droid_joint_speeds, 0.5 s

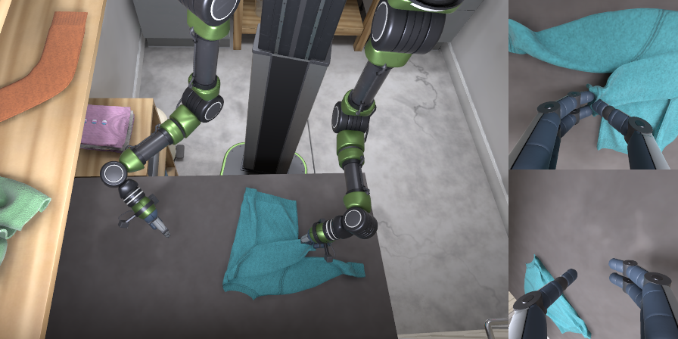R joints 35 1 90 65 -92 91, 487 -309 86, 23 36 -90, -51 -75 -43, 45, tips 0 -32 146, 12 31 147, -12 30 146. L joints 7 -6 104 42 -92 99, 438 184 74, 1 -4 -100, 21 -98 4, 0, tips 0 6 143, 12 -7 146, -12 -7 145. Torso joints 721. Base. Camera 734 -39 1186, -42 -1 -91, -17 98 7

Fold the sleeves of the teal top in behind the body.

[0.00, 0.00, 0.00, 0.00, 0.00, 0.00, 0.64, 0.000, 0.000, 0.000, 0.000, 0.000, 0.000, 0.000, 0.000, 0.000, -0.07, -0.03, 0.27, 0.27, -0.12, 0.18, 1.00, 0.000, 0.000, 0.000, 0.000, 0.000, 0.000, 0.000, 0.000, 0.000, 0.000, 0.000, 0.000, 0.000]
